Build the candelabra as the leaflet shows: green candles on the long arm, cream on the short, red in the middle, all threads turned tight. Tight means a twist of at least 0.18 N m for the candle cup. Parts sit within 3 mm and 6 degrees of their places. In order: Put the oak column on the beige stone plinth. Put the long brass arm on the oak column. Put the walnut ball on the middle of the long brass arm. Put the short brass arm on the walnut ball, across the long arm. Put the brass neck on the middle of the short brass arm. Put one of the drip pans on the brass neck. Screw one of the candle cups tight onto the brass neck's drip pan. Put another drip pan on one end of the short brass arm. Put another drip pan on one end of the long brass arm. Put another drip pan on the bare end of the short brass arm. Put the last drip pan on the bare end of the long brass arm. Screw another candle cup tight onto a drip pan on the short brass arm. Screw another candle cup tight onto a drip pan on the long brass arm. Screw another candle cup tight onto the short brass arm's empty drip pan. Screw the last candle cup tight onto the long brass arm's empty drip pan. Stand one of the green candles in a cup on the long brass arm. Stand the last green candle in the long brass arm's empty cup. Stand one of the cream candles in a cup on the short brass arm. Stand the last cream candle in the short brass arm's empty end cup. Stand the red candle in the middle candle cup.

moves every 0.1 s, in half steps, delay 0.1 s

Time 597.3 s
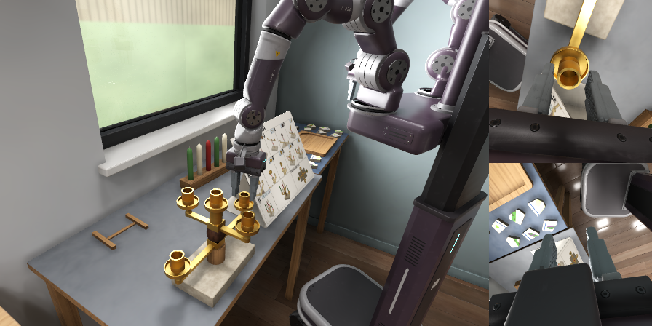C526 R617562545500600500571500429040e650450518 L505601418499600500407499536040e533481427

L457434559492526511500
L452434567490528512500
L449434568488528512500
L449436568488530512500
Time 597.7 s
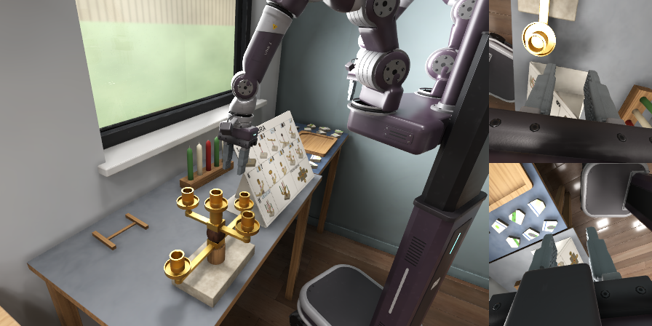C526 R617562545500600500571500430040e650450518 L496587431491599494415495553037e537471438

L449440570488530510500
L449446570488526510500
L451458571488524508500
L451470571488522508500
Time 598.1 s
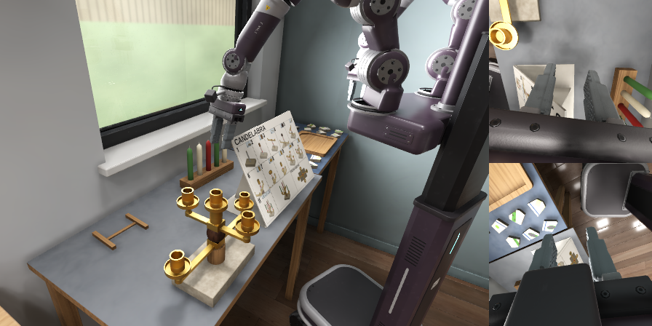C526 R617562545500600500571500430040e650450518 L485575445481597487428495569037e540466449

L449486572491518506500
L449502572493514505500
L451516572495510505500
L450530574495508505500
